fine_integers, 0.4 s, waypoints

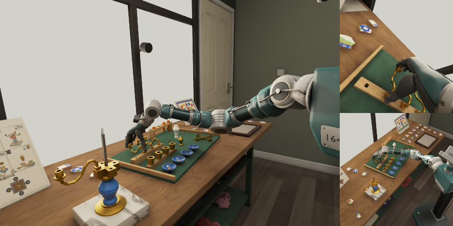R 479 -647 65, 1 -1 -100, 65 -76 1, 96, tips 15 -9 124, 22 103 125, 4 105 125, -12 100 121, -28 99 105. Base. Camera 609 242 399, -33 -93 -19, -94 34 -4
47897,-64663,6452,29359,10886,42,9600,1543,-879,12403,2161,10335,12497,353,10482,12513,-1227,9953,12146,-2783,9872,10495,0,0,0

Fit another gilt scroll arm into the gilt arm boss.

47812,-64451,6733,28832,10835,212,8258,1543,1021,12703,2063,9246,12741,441,9832,12522,-1230,9694,12148,-2790,9751,10636,11,-19,0
